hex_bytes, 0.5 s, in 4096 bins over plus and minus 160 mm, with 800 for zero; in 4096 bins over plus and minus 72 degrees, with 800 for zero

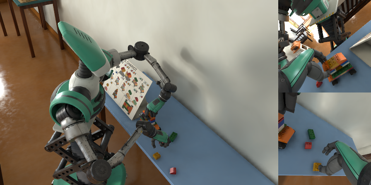R 147 1205 1023, 0 100 -1, 97 0 24, 44, tips 15 17 124, 23 76 126, 6 76 125, -10 40 66, -21 39 59. L 106 1165 1217, -1 100 -1, 88 1 48, 27, tips 15 -24 124, 23 -67 125, 6 -66 125, -10 -42 56, -22 -42 51. Base. Camera 1285, 2 63 78, 100 -3 0

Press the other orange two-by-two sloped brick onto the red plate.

8008008008008008008BE8008008008008008008008008008008008008008008007FD808827800800800DFC800800800800800800800800800800800800800800800800800800
